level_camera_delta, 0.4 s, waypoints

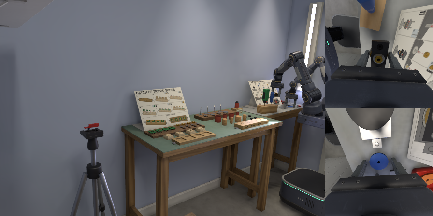R 1353 535 2490, 0 100 0, -55 0 84, 74. L 1110 401 2330, 0 100 0, -56 0 83, 56. Base. Camera 548, 0 23 97, 100 -2 0

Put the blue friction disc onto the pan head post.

R500500500500500500472 L500499500500499499489 B500500500
